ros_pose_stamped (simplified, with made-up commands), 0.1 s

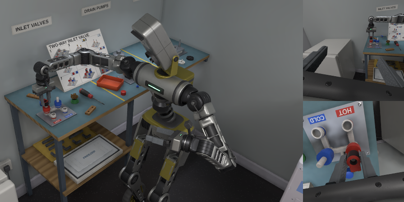R 401 -509 88, 0 0 -100, 100 -1 0, 29. L 388 229 304, 28 -96 -7, -91 -25 -34, 110. Base. Camera 1215 811 1154, -66 -49 -57, -64 76 8
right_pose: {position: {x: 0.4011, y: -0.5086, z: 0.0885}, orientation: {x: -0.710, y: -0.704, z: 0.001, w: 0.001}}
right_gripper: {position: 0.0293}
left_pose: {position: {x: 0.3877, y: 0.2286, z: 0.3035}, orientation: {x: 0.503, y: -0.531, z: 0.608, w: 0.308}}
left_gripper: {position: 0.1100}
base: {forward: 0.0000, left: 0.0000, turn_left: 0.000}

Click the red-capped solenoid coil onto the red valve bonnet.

right_pose: {position: {x: 0.4010, y: -0.5086, z: 0.0755}, orientation: {x: -0.711, y: -0.704, z: 0.001, w: 0.001}}
right_gripper: {position: 0.0145}
left_pose: {position: {x: 0.3877, y: 0.2285, z: 0.3036}, orientation: {x: 0.503, y: -0.531, z: 0.608, w: 0.308}}
base: {forward: -0.0002, left: 0.0000, turn_left: 0.000}
